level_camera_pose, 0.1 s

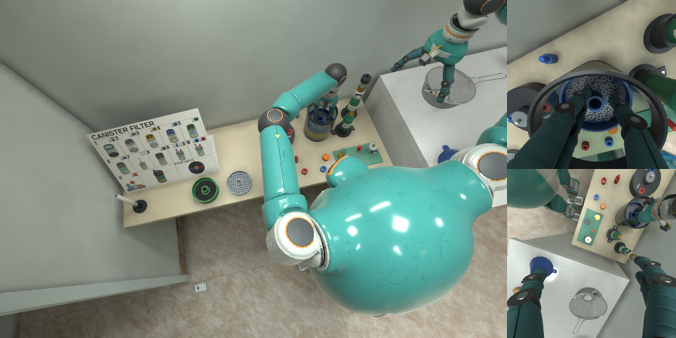R 418 571 480, -1 100 0, -59 0 81, 126, tips 0 -75 146, 12 74 147, -12 74 147. L 207 881 584, -5 100 -2, 97 5 -24, 29, tips 0 36 156, 12 -8 155, -12 -13 157. Base. Camera 988, -8 93 37, 100 8 0
R605643370499600500441500581126t500500500i500500500m500500500 L552720396495600498597505476029t500500500i500500500m500500500 B500500500

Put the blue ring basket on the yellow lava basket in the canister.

L552720396495600498597505475033t500504500i500501500
